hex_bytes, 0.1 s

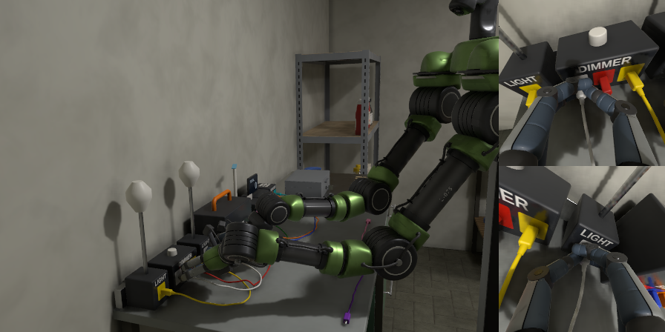R -130 486 1138, -75 46 47, 18 -55 82, 0, tips 0 -5 142, 12 -5 141, -12 14 145. L -182 482 1001, -82 50 30, 47 27 84, 0, tips 0 8 144, 12 6 141, -12 -11 146. Base. Camera 526, -1 20 98, 100 4 0

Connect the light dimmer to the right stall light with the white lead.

800800800800800800FFF8007F2812800800800800800800800800800800800800FFF8007EB7DF8008008008007E6826800800800
